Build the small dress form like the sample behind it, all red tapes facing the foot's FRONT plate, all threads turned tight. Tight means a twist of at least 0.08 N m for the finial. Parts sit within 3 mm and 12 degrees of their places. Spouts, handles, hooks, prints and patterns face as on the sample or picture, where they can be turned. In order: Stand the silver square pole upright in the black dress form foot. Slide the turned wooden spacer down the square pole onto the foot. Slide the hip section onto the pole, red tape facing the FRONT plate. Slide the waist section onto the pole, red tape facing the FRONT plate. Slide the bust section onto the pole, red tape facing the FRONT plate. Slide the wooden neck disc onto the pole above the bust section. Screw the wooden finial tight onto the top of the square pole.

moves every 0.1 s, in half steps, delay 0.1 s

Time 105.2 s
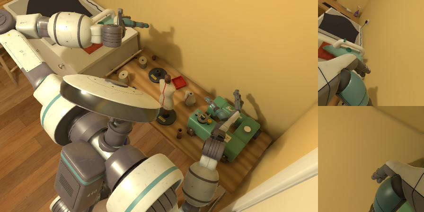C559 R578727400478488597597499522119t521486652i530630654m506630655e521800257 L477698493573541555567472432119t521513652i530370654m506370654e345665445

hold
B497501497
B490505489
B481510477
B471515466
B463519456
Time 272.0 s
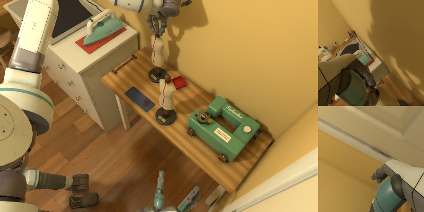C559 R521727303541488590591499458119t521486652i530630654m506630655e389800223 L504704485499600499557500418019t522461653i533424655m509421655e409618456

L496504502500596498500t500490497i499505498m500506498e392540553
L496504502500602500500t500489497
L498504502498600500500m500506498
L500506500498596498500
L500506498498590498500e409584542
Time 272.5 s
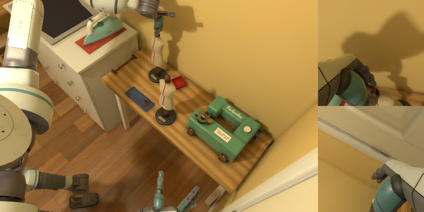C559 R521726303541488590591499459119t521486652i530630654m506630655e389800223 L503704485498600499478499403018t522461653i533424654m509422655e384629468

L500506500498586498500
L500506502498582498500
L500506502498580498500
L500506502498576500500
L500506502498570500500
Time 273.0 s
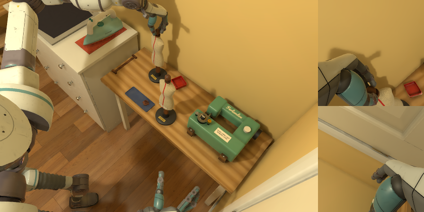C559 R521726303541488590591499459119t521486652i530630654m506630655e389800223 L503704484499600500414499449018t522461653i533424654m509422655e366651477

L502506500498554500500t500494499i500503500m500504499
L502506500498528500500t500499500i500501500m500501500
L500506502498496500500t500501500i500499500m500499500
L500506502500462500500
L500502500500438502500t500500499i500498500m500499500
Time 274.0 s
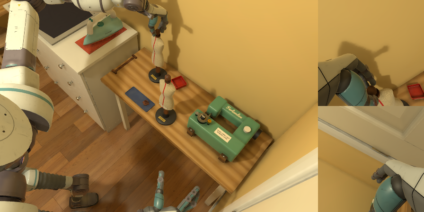C559 R521726303541488590591499458119t521486652i530630654m506630655e389800224 L503704484499600499433499426030t522467653i534418655m509416655e370645475

L502498498502412500500
L504498500502406500500
L504500500500400502500
L502500500500396502500t499497500i500501500m500502500
L502500500500406502500t500494500i500505500m500505500
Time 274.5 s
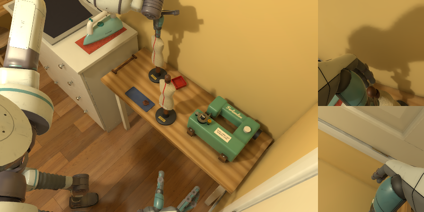C559 R521726303541488590591499458119t521486652i530630654m506630655e389800224 L503704485501600499512499401038t522471653i534413655m509413655e394623464

L502500500500422502500t500494500i500506500m500506500
L500500500500452502500t500494500i500506500m500506500
L498498502500482502500t500495500i500506500m500506500
Lt500496500i500506500m500506500
Lt499500500i500506500m500502500
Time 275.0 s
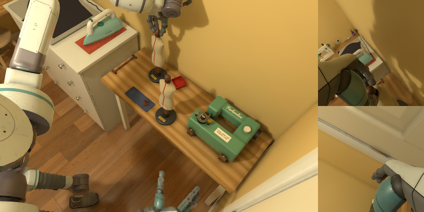C559 R521727303541488590591499458119t521486652i530630654m506630655e389800223 L504704485500600500565500424023t522464654i534421655m509420655e411619456

Li500506500
Lt500497499i500501499m500503498
Lt501492498i499501499m499505498
Lt501489497i499502499m499506498
Lt501490498
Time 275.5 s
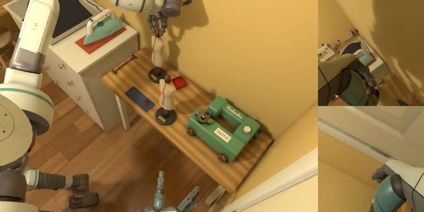C559 R521727303541488590591499458119t521486652i530630654m506630655e389800223 L504704485500600500564500423019t521464654i534425655m509423655e412619456

Li500504499
L500500498500502500500
L500500498498522500500e477508515
L500502500498550500500t500490498
L498502502500576500500i499504499
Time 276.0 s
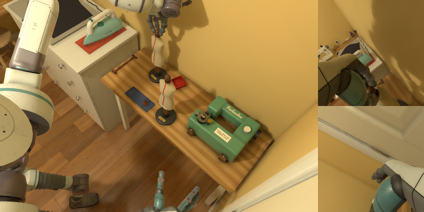C559 R521727303541488590591499458119t521486652i530630654m506630655e389800223 L504704485500600499559500419018t522462653i534426655m509423655e410619457

L496502500500596498500t500489497i499505498m500506498
L496504500500602498500
L498504500500600498500
L500504500498596500500
L500504500498590500500
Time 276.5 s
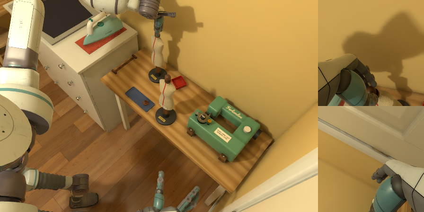C559 R521726303541488590591499459119t521486652i530630654m506630655e389800223 L503704485499600499479499402017t522462653i534426654m509423655e384629468

L500504500498584498500e424586535
L498504500498582498500
L498504502498580498500
L500506502498578498500
L500506502498572498500
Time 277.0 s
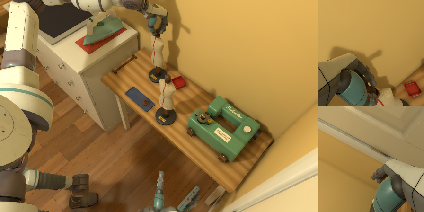C559 R521726303541488590591499459119t521486652i530630654m506630655e389800223 L503704484499600499415499447017t522462653i534426654m509423655e366652477

L500506502498556500500t499493498i499503499m500504498
L500504502498530500500t500499500i500501500m500501500
L500504502498500500500t500501500i500499500m500499500
L500504500500466502500
L500504500500440502500t500501500i500499500m500499500
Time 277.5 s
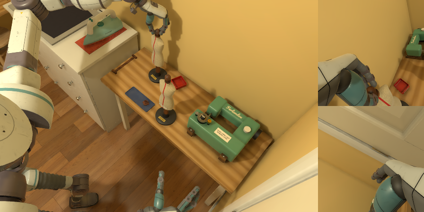C559 R521727303541488590591499458119t521486652i530630654m506630655e389800223 L504704484500600499402500483019t522463654i534426654m509423655e364661479

L502500498500428500500i500498500m500499500e517460491
L502498498500426500500t500503500i500495500m500496500
L502500500502424500500t500507499i500491500m500491499
L502498500502422500500i500491500
L502498498502422500500m500496500
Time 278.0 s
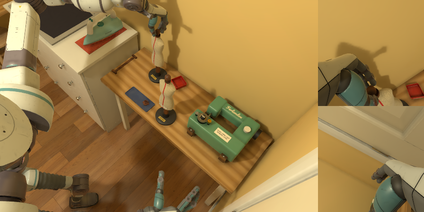C559 R521726303541488590591499458119t521486652i530630654m506630655e389800224 L503704484499600499431498427028t522467653i534420654m509417655e370647476

L502498498502418500500t499501500
L502498500500408502500i499499500
L502500500500400502500
L504500500500396502500e618446447
L502500500500402502500t500497500i500502500m500503500
